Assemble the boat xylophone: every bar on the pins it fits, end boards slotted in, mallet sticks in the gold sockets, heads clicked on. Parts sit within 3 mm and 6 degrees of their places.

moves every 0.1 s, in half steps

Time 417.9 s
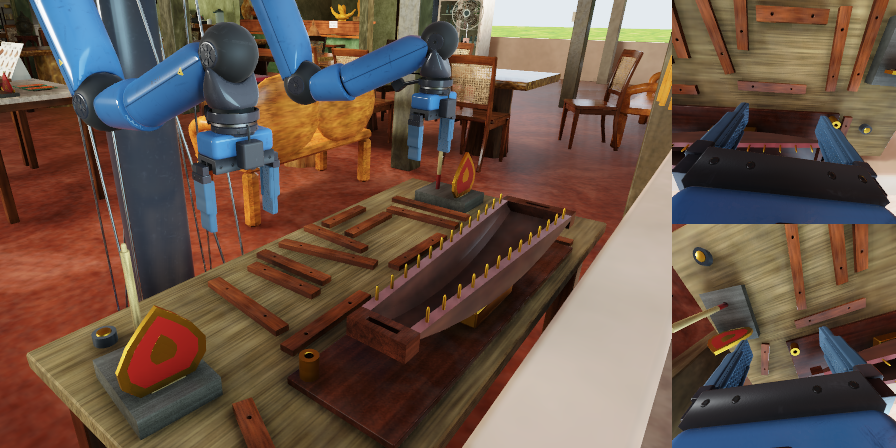C523 R464568415500600500574500567094e402532459 L551568507500600500574500567094e482533539

R500500500500500500460 L500500500500500500460
R499512508499500497460 L486508503501500498460
R495532519495500496460 L466522506500500496460
R490554533492500493500 L443540511498498493460
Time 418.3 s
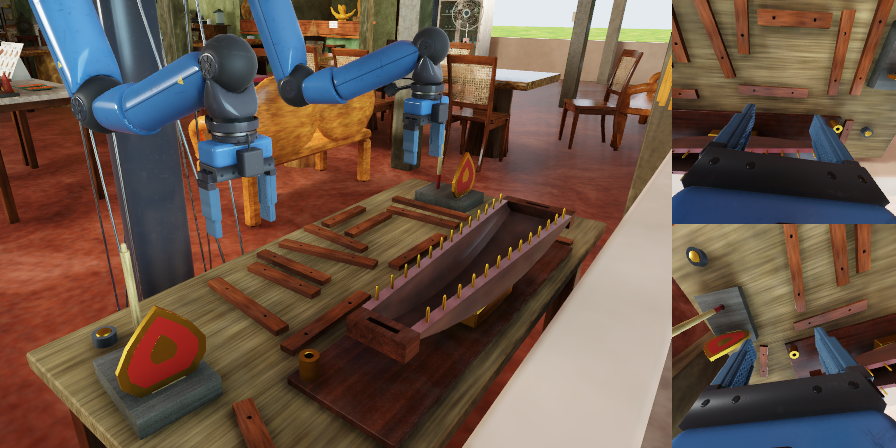C523 R464573418502600498574500567076e399533461 L547571508502600500574498567070e478535540

R488570544489498489461 L425552517495496490467
R487578551487498489500 L417560516493492489500
R487580551485500488500 L415560511489490489500
R487582551488500487500 L416560507486492491500
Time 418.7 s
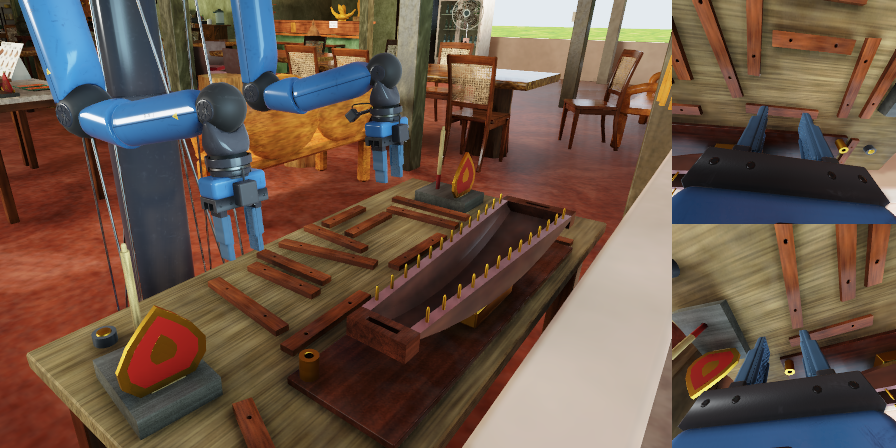C523 R461590429510599488574501568044e387538472 L528584511510599494570497572044e456540550

R490582550488498487500 L418562503486494491500
R491576546487498489500 L418564503488496491500
R491566541489500489500 L419566506488498491500
R493552531493500491500 L428566509488500491500
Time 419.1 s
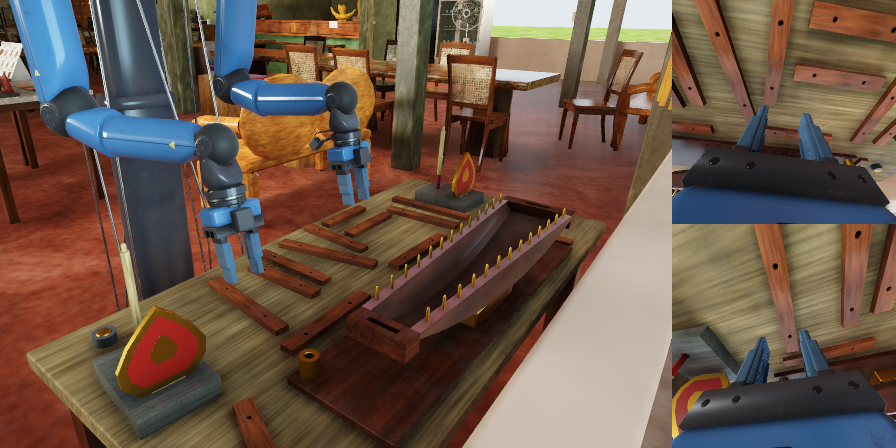C523 R459606438518596480573501568044e375540478 L510599512517597486568499574044e435538563

R494540521496500494500 L438564511490500492500
R497530514 L452554510491500495500
R500520504 L467542507493502495500
R500512500 L482532504
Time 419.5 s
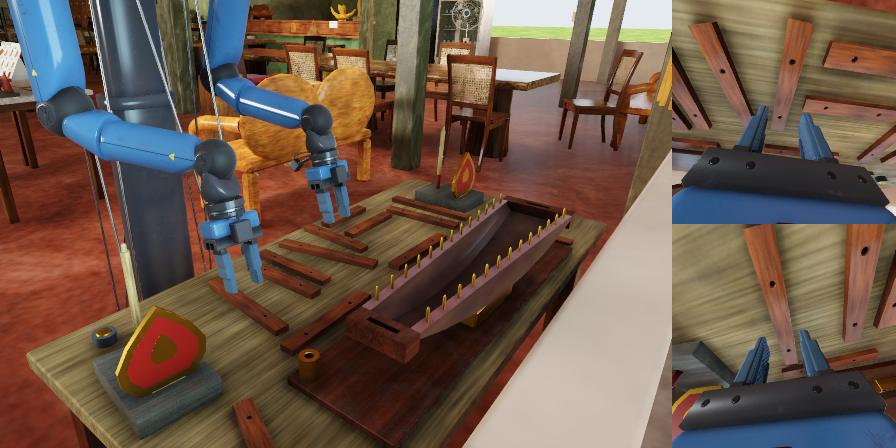C523 R459612441520596478573500568044e373540479 L501610514522596480568500573044e426534571

L493522502
L498512499
hold
hold
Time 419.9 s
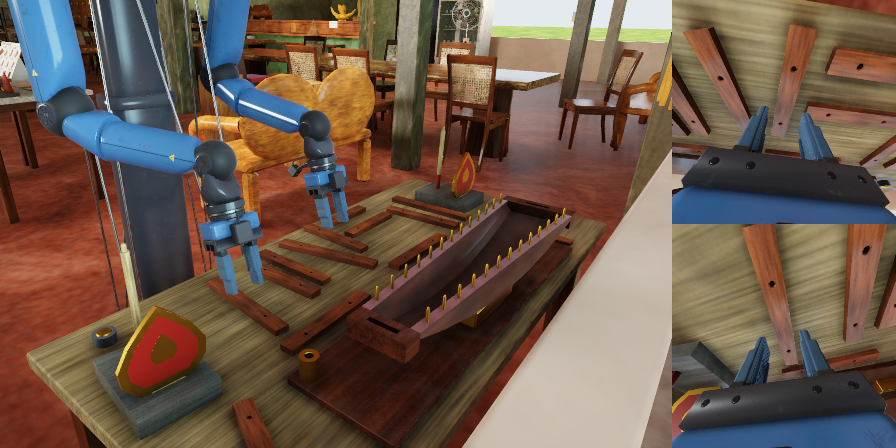C523 R459612440520596479573500568044e373540479 L501612514522596480568500573044e426534571

R500502500 L500502500
R500520500498498499500 L500520500
R500538500 L500538500
R500538500 L500540500
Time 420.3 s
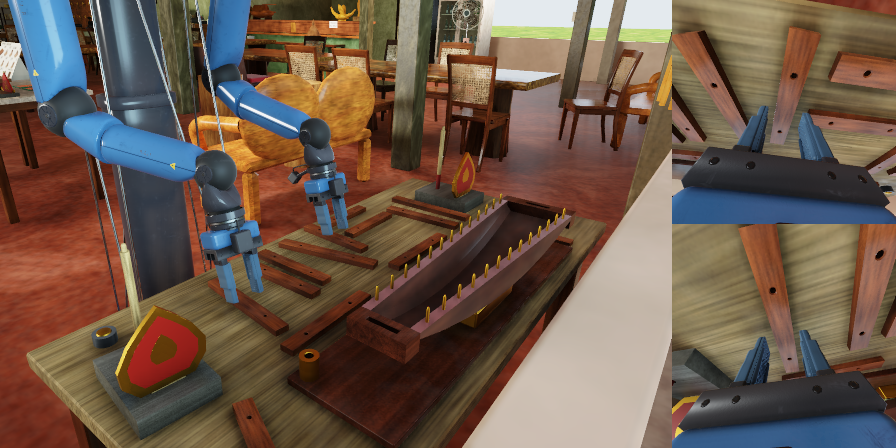C523 R458617440520595478573500569044e374540479 L500617514521596480568500573044e427535570

R502528501 L500530500
R500516500 L499516502
hold
hold
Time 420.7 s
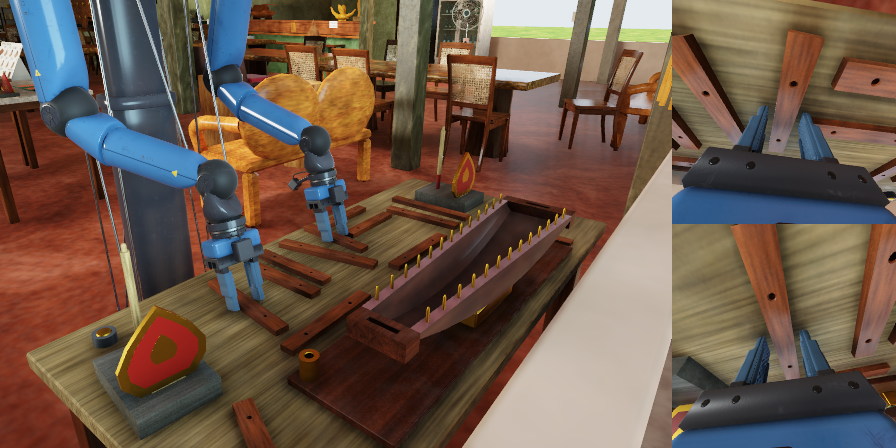C523 R459621440520595478573500569044e375540479 L501621514521596480568500573044e428535569

R499500502500500500460 L500498500500500500460
R499500502500500500460 L500500500500500500460
R500500500500500500460 L500502500500500500460
hold
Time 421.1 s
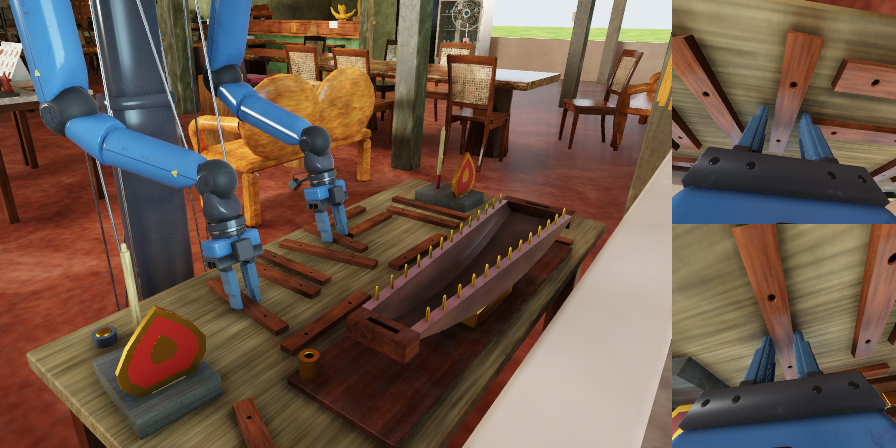C523 R459621441520595478573500569028e375540479 L500621514521596480568500573039e428535569

R500500500500500500472
R500500500 L500498500500500500468
hold
hold
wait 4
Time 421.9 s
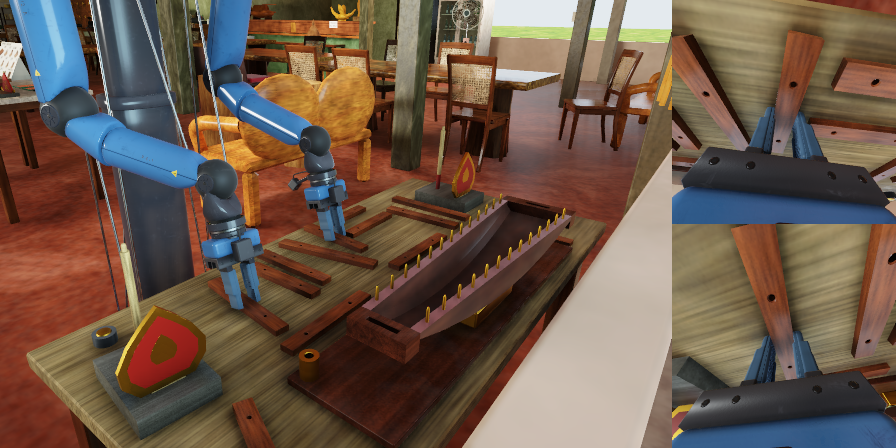C523 R459621440520595478573500569027e375540479 L500621514521596480568500573027e428535569

R500484500 L500484500
R502468501 L503468497
R516450502 L514456480
R533440504 L530450460
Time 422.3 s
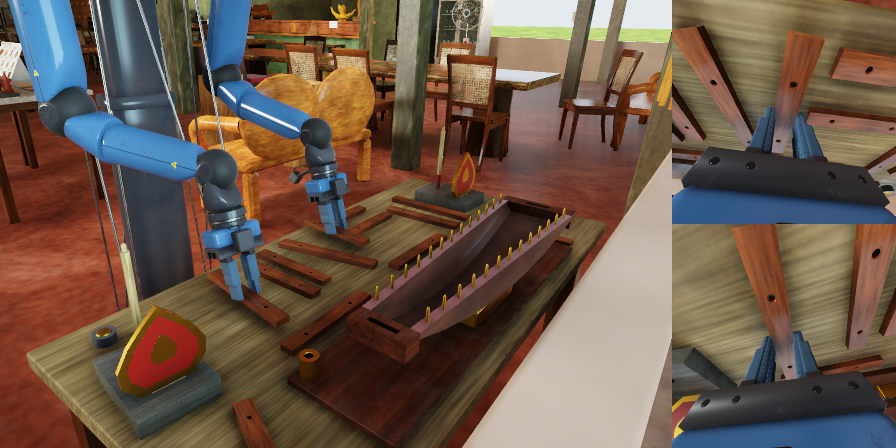C523 R460614441521595478573500569027e374540479 L502615512522596480568500573027e428535570

R551436506 L544446446
R566438507 L549446437500502500500
R572444508502498501500 L550444435
R569450509 L552444436
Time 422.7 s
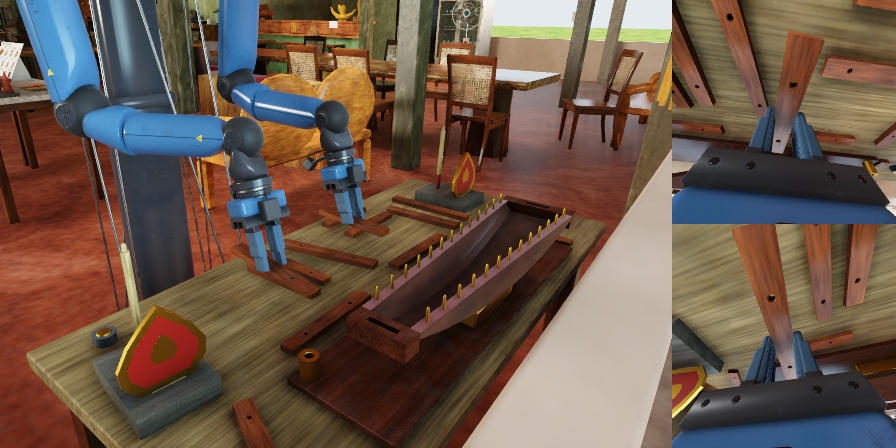C523 R473601442520595478572500569027e384539476 L512603499522596480569500573027e439538563

R560460510500498500500 L549444437
R548468507500498500500 L549444437
R535476504501498498500 L547446437
R523484502 L546448440498498499500
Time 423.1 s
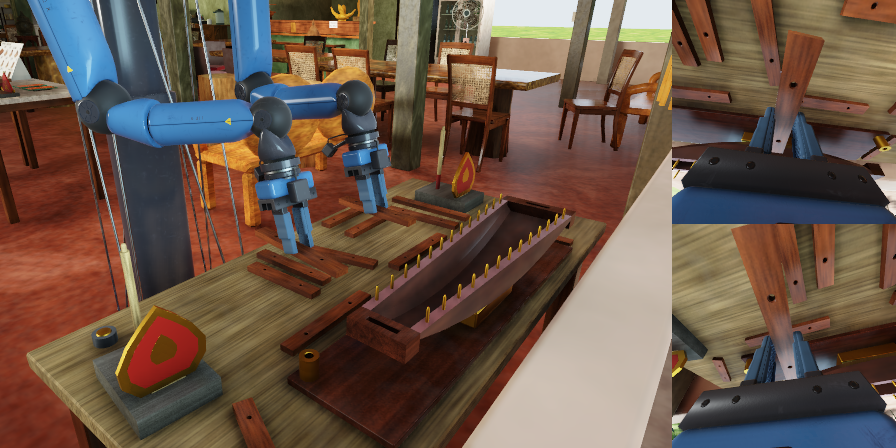C523 R484594444521596479571500570027e394537475 L523591485521596480569500573027e452540552

R511494500 L540454449
R504498501 L533462459
R500498500 L521474472
L513482482500498500500
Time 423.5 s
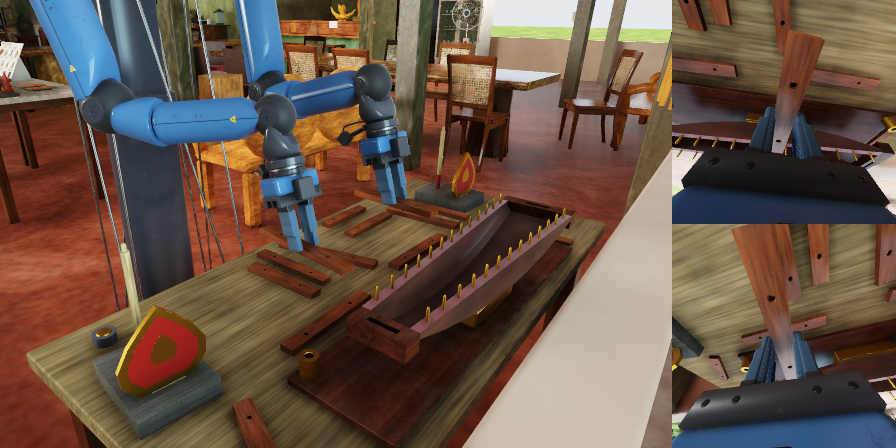C523 R486593444521595479571500570027e395536474 L530583476522595480568500573027e461539543

L507490492
hold
hold
L500498500
L500500500
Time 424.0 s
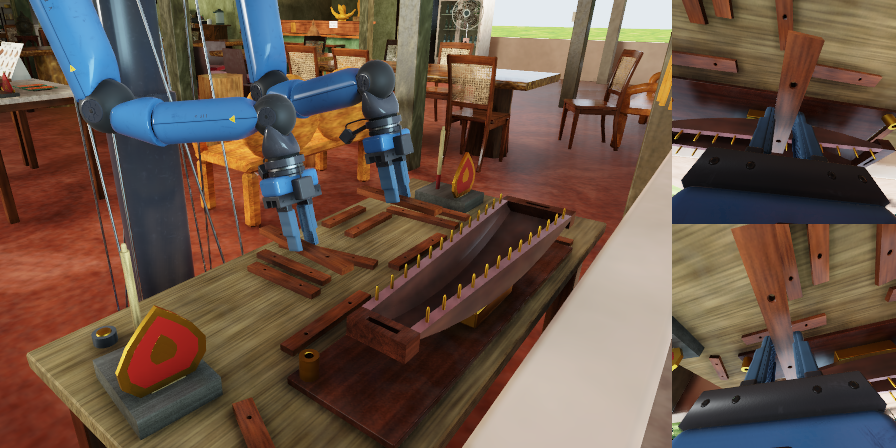C523 R486593444521595479571500570027e395536474 L531582475522595480567500574027e462539542

R500508500e500510500 L500508500e500510500
R500524500e500526500 L499524502e500526500
R500540500e500538500 L500540500e499538502
R500550500e500540500 L500550500e499542502
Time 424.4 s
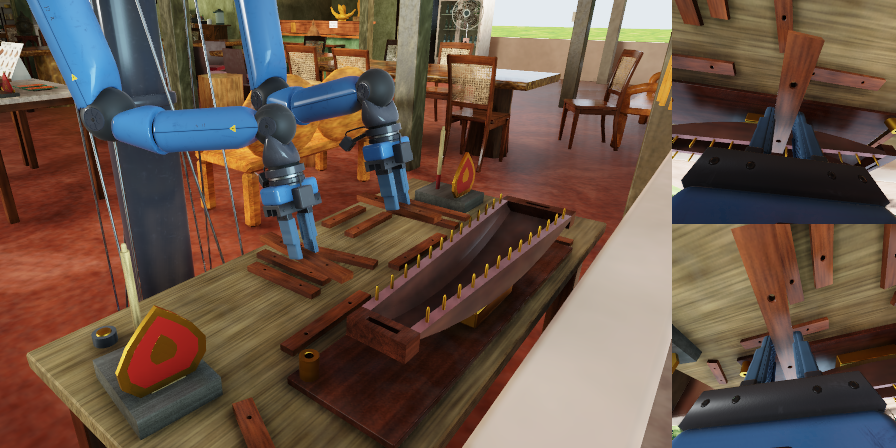C523 R486598444521595479571500570027e395541474 L531587475522595480567500574027e462543542

R500548500e500540500 L500548500e499540502
R499542502e500540500 L500542500e499540502
R499538502e500540500 L500538500e500540500
R500530500e500540500 L497530501e500540500
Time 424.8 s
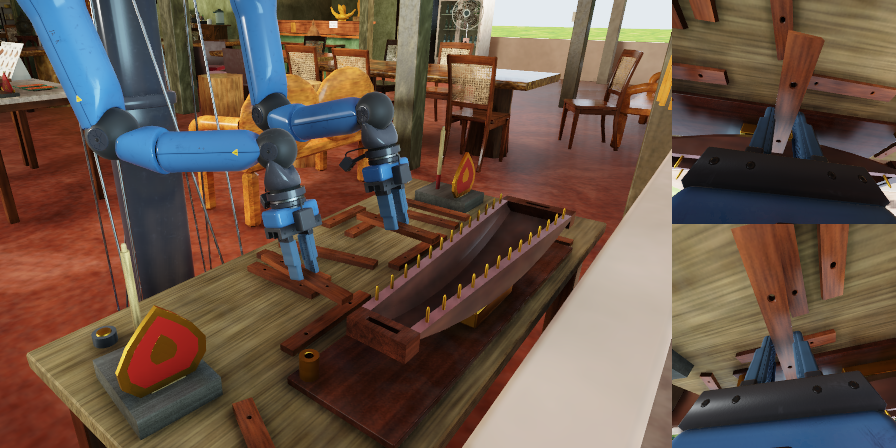C523 R486609444521595479571500570027e395550474 L532597475522595480567500574027e462552542

R500516500e500532500 L497516501e501532498
hold
hold
L500498500
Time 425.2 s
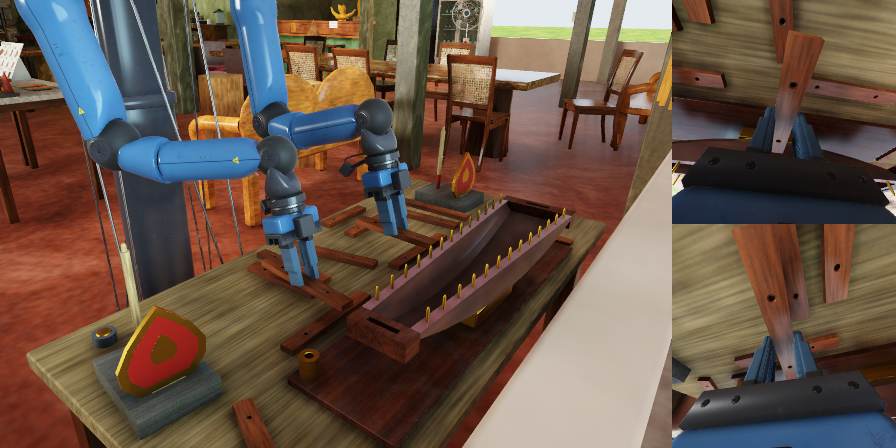C523 R486611444521595479571500570027e396554474 L531599475522595480567500574027e462556542

hold
hold
L498484495499502497500
L494460487
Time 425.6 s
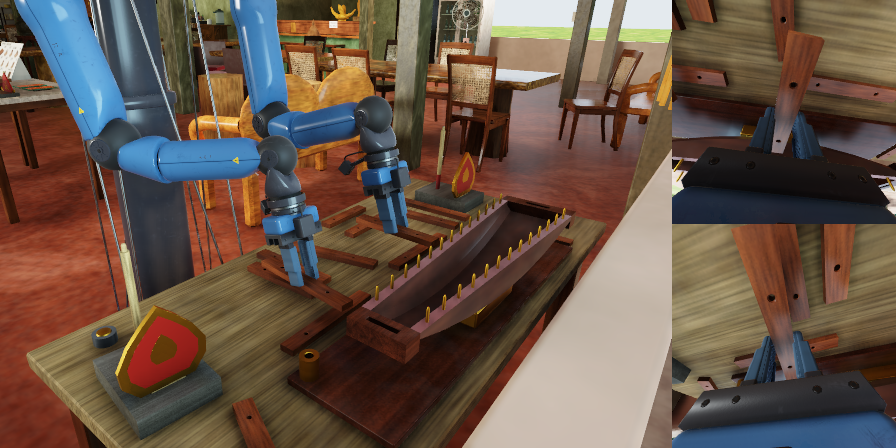C523 R486611444521595479571500570027e396554474 L531597474523595479568500573027e462556542

L497438473497500497500
L504424456494496493500
L518428441495496496500
L533446429499498502500
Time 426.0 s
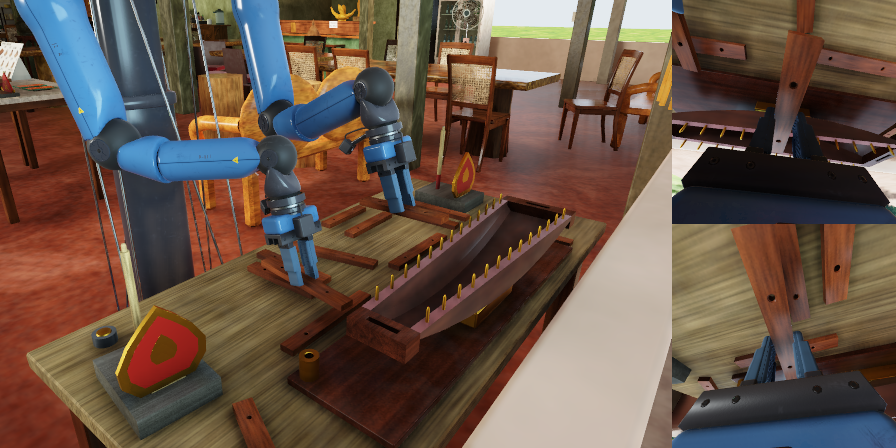C523 R486611444521595479571500570027e396554474 L533582463526594477566500575027e467555535

L546466423503500503500
L555482422503500503500
L559492422503500503500
L560500424501500503500
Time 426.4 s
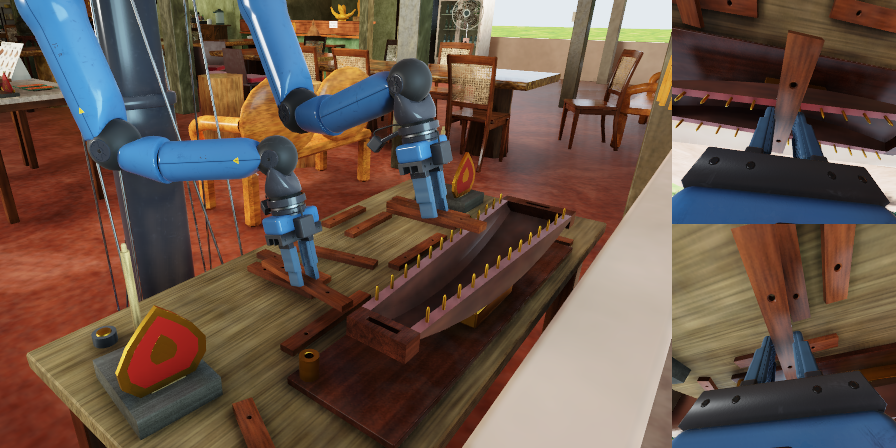C523 R486611444521595479571500570027e396554474 L546579446523595480566500575027e481546518

L558504432
L551506442500498500500
L540508455
L529512468500498500500
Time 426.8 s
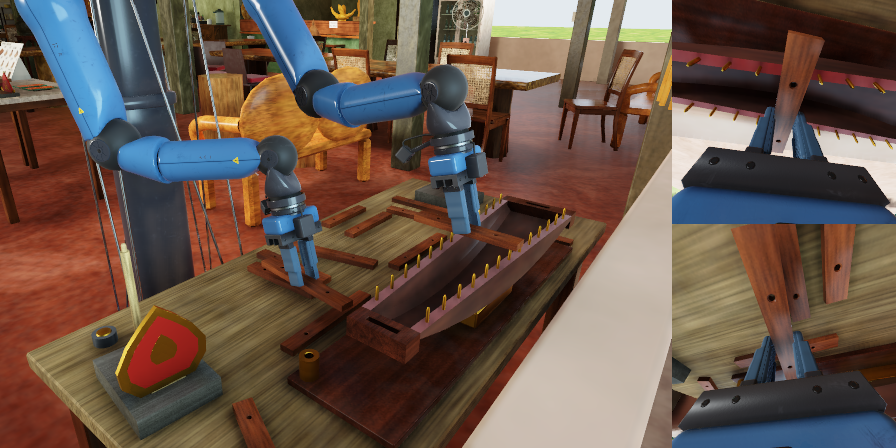C523 R486611444521595479571500570027e396554474 L556580434522596481565500576027e491535506

L515514482
L504514495
L499510502
hold
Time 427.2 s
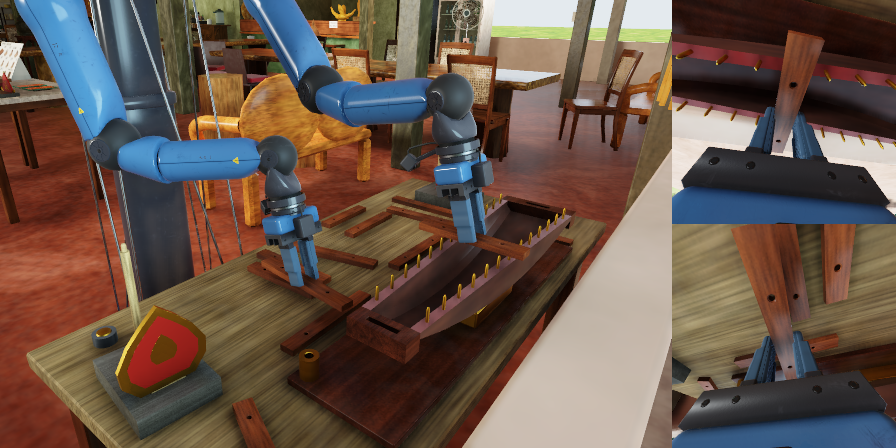C523 R486611444521595479571500570027e396554474 L557583433522596481565500576027e492533505

hold
hold
L500504500
L499510502
L499516502
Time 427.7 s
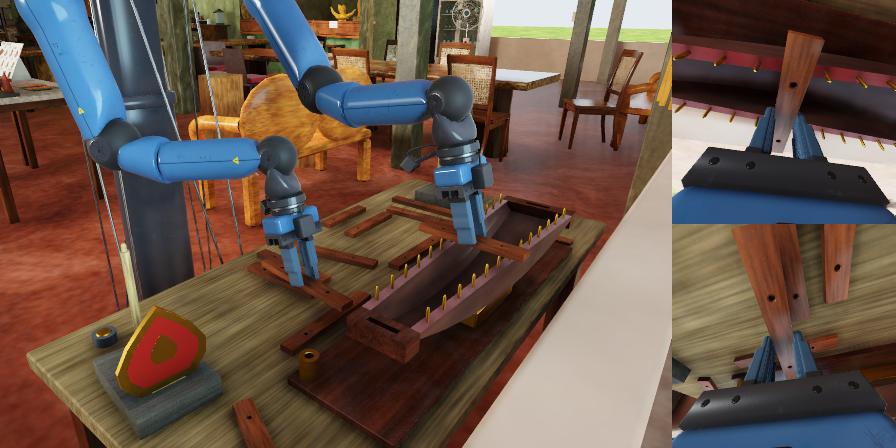C523 R486611444521595479571500570027e396554474 L557584433522596481565500576027e492533505

L497522501
L497522501
L499522502
L500520500
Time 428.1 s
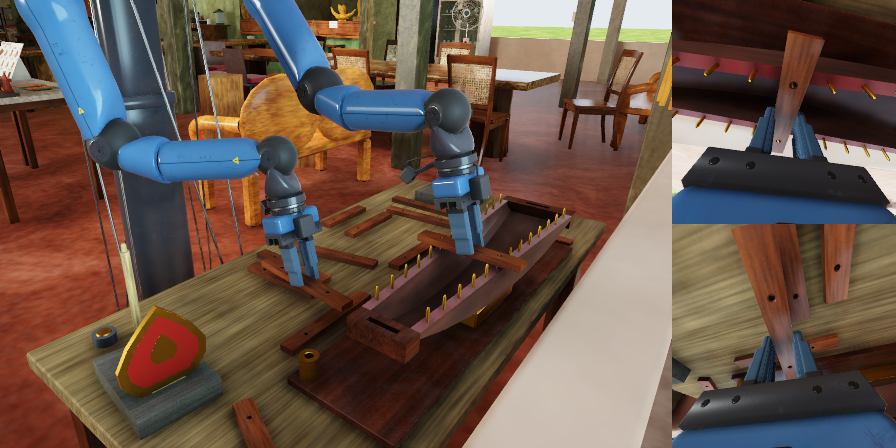C523 R486611444521595479571500570027e396554474 L557589433522595481565500576027e492533505

L500516500500500500510
L500506500500500500504
hold
hold
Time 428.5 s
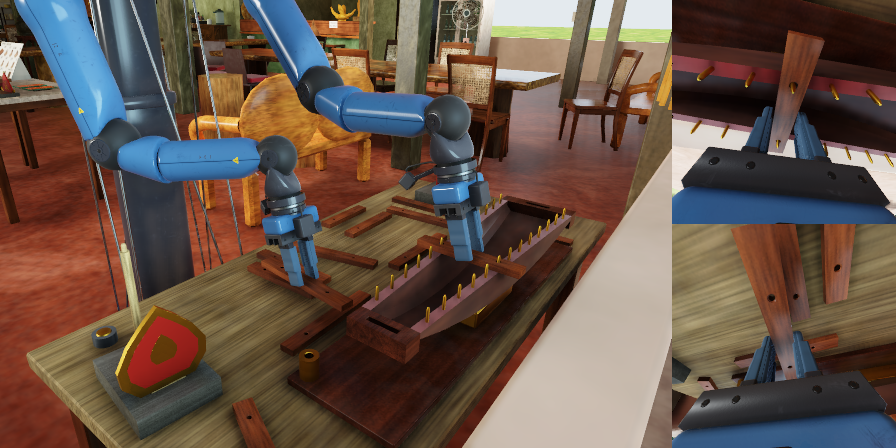C523 R486611444521595479571500570027e396554474 L557591433522596481565500576032e492533505

hold
hold
hold
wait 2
R500478483 L499476502
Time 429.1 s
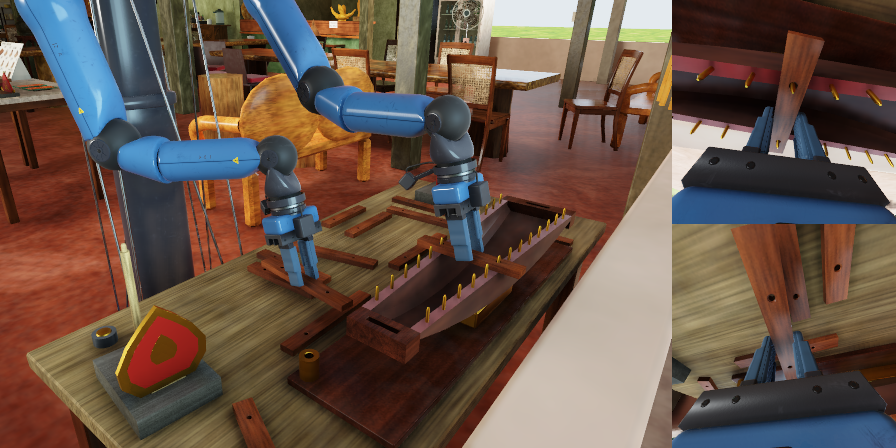C523 R486610444521595479571500570027e396554474 L557591433522596481565500576031e492533505

R503452465 L496454505500500500504
R504432450500502500500 L476450523
R504420439499504502500 L451458546500502500500
R505414436499504502500 L434470563
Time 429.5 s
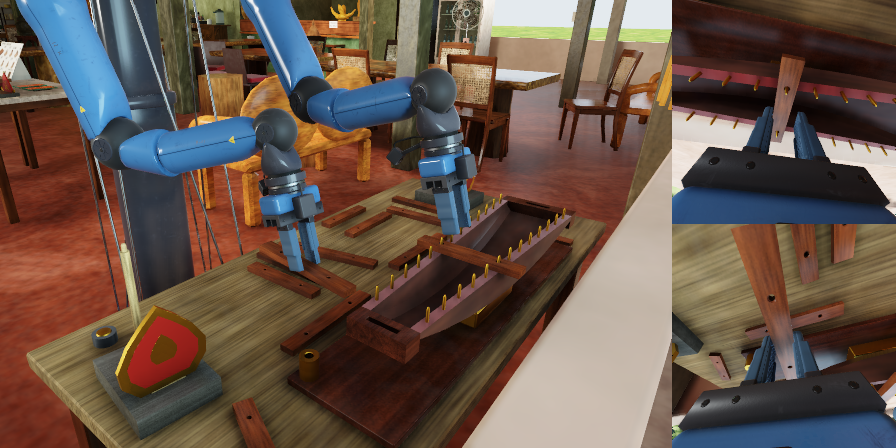C523 R487597433521596479572499569027e399553471 L552582438522595480565500576031e488539510

R505416440 L427480571500502500500
R505428446500502500500 L424500572500504500500
R504440455500504500500 L424520572500504500500
R502456467 L425538568500504500500
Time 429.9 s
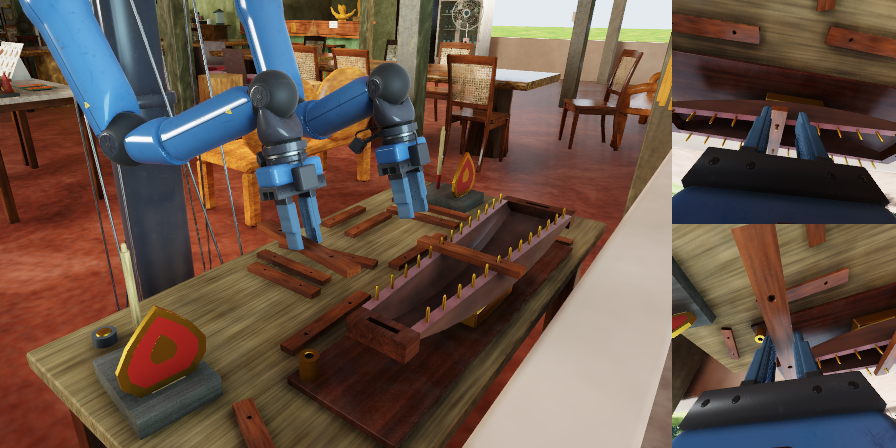C523 R488580421520596479574499567027e406549465 L534582455523595479567500574035e474550524

R501470479 L428548567500506500500
R502486490 L428548567
R499496497 L429542565501504498500
L436532557501504498500
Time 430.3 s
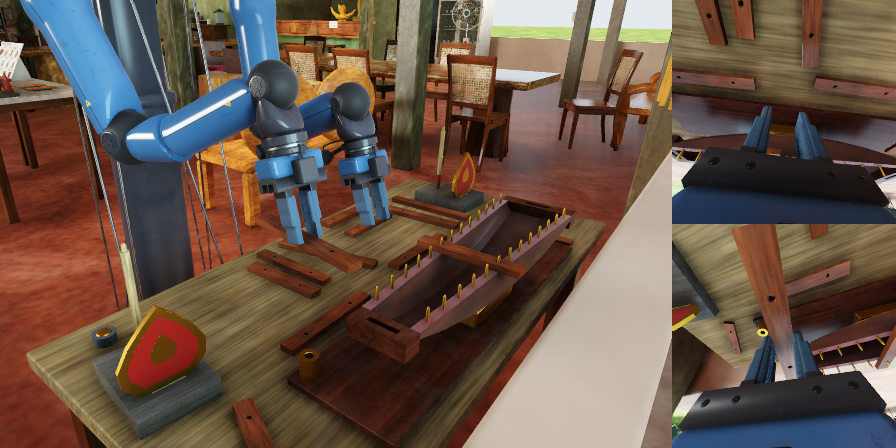C523 R488577419520596478574500567027e408548463 L518592470523595478570500571035e460557542

L446526546502504501500
L462522533499504502500
L475516521
L489508511
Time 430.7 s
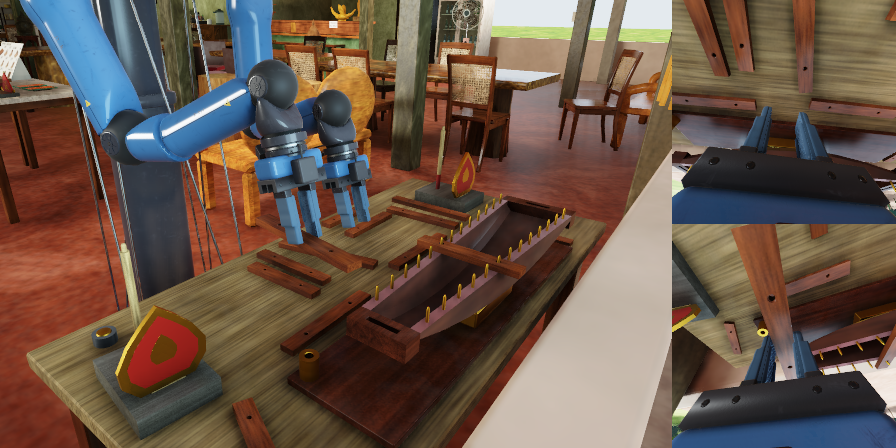C523 R488577419520596478574500567027e408548463 L511596476522595477572500570035e452558552

hold
L500500500
hold
hold
B501505501
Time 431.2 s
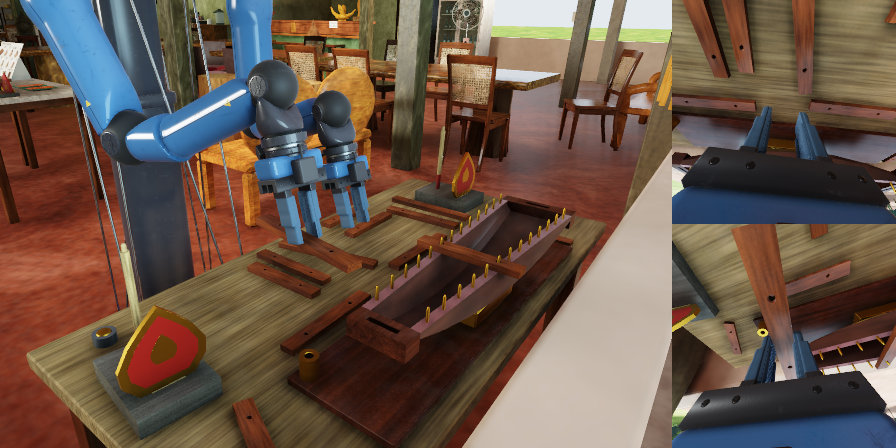C523 R488577419520596478574500567027e408548463 L511596476522595477572500570035e452558552

B502514503
B503523505
B504532507
B505541509
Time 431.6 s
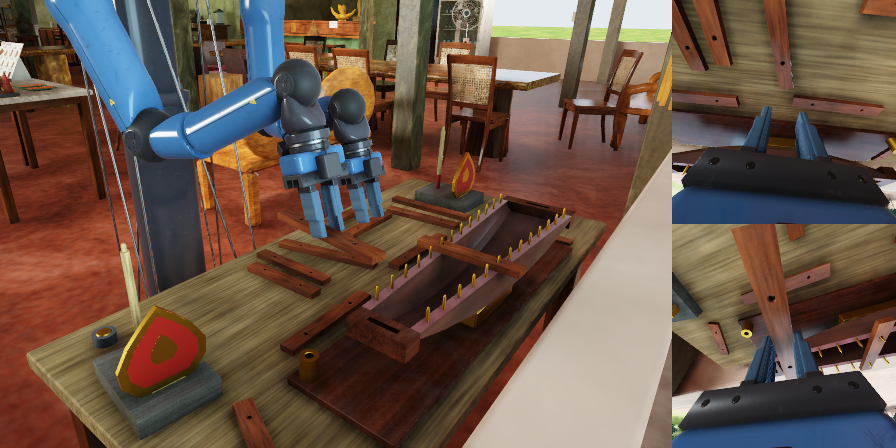C523 R499577427521596479573499569027e417548468 L521596484522595478570500571035e459558558

B506548511
R503498503 B507553512
B508557513
B508561513
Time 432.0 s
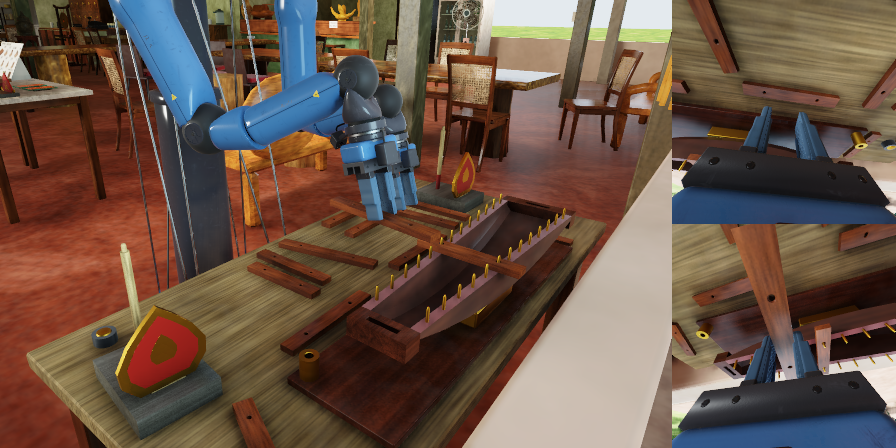C523 R523577445521596480570500571027e438548483 L543596503523595479567500574035e477558574

B508562514
B507563514
B507561514
B507559513
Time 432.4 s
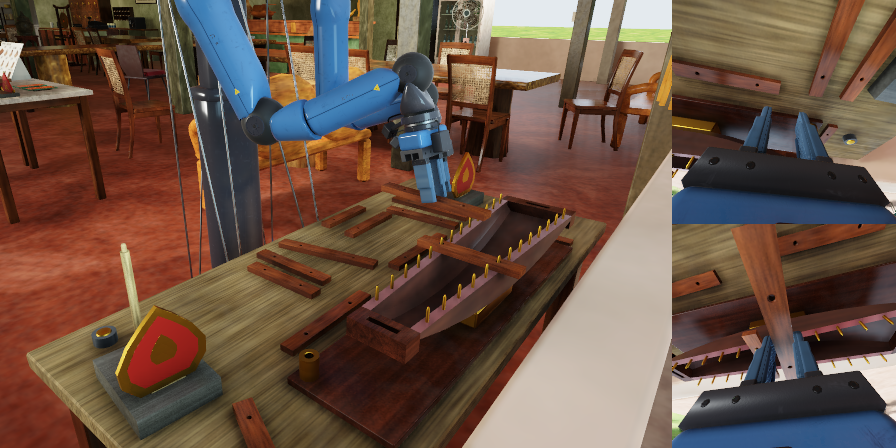C523 R550577467522596480567500574027e463548501 L567596526524595480564501577035e498558593

B507554512
B507549511
B506542510
B504534507
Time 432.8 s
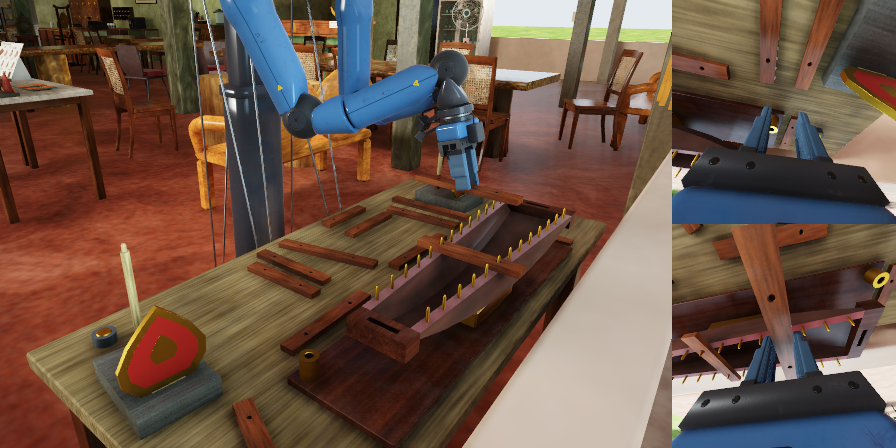C523 R569577484522596481565500576027e482548516 L584596543524595480562501579035e514558610

B503526505
B502517504
hold
hold
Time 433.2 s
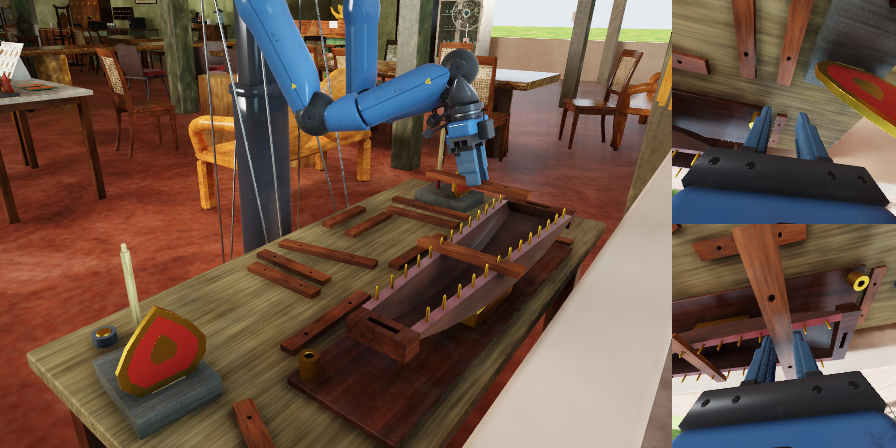C523 R574577489523596481564500577027e489548521 L589596549524595480561501579035e519558616

hold
hold
hold
hold
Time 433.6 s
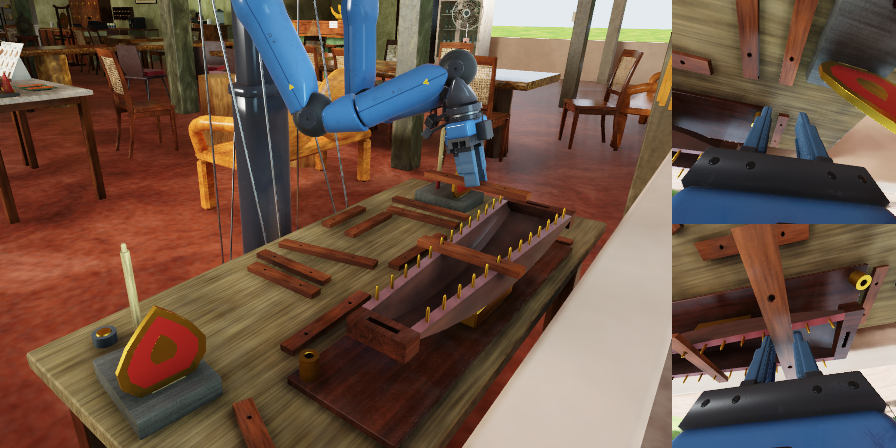C523 R574577488523596482564500577027e488548521 L588596548525595481561500579035e519558615

hold
hold
hold
R512494485 L473504503
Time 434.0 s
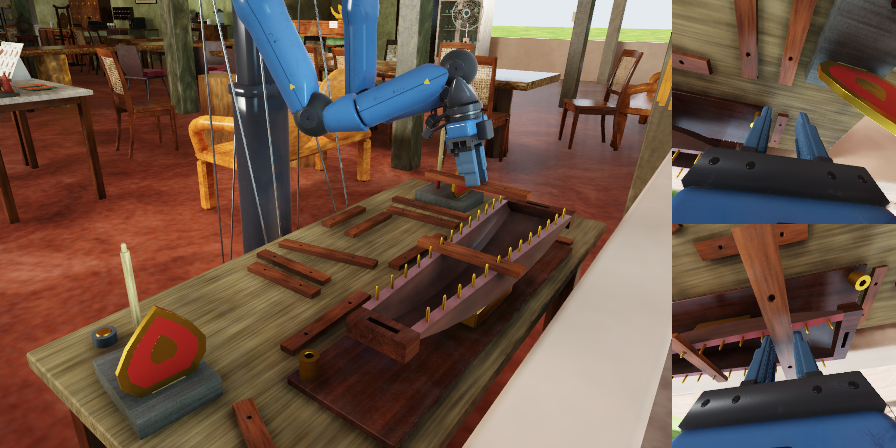C523 R574577488523596481564500577027e488548521 L588596548525595481561500579035e519558615

R530492471501500498500 L445510511500502500500
R548498458 L426522528499504502500
R555506450 L421536541499506504500
R552512453500502500500 L436544551
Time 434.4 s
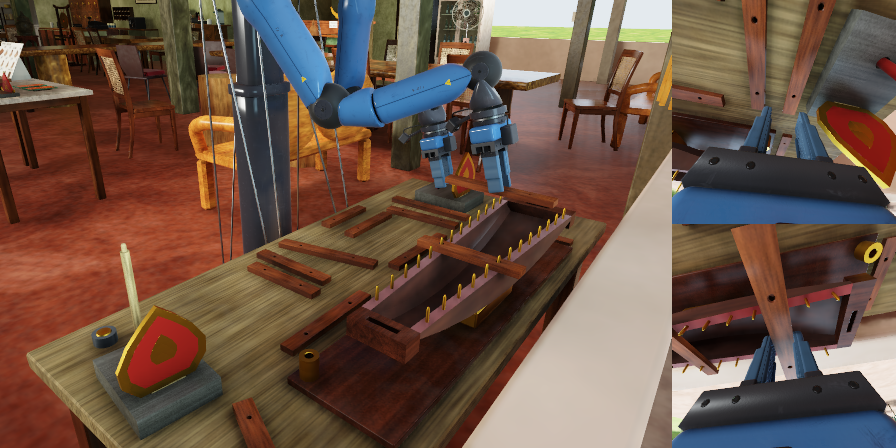C523 R585578478523596482564499577027e497543516 L572602555523595480564501577035e510556627

R543516460 L456546554502502501500
R529516473498502499500 L474542546
R519516484 L487534534
R509516493 L496526518
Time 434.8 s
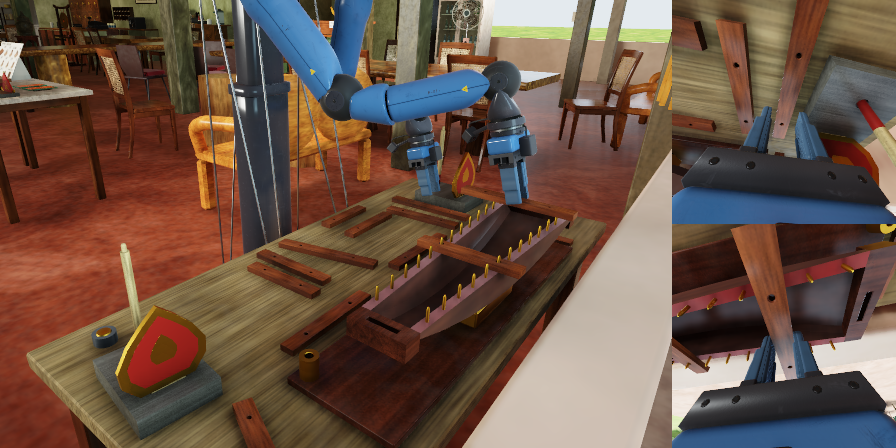C523 R591582473523596481565500576027e503538512 L567611564522595481564501577035e502554636

R503512499500500500500 L500518506
R500506500 L499508502
hold
hold
L500500500
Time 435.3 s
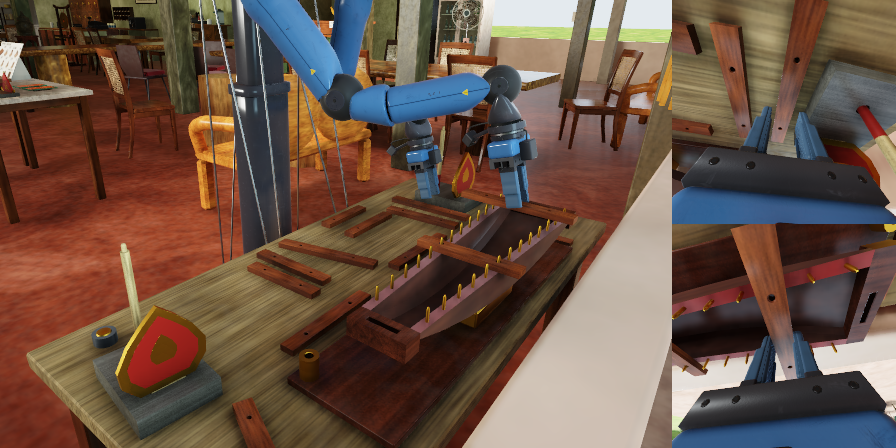C523 R591583473523596481565500576027e503537512 L567612564522595480564501577035e501553636

L500504500
R503502499 L503520499
R506506500 L504536500
R504514500 L502538501
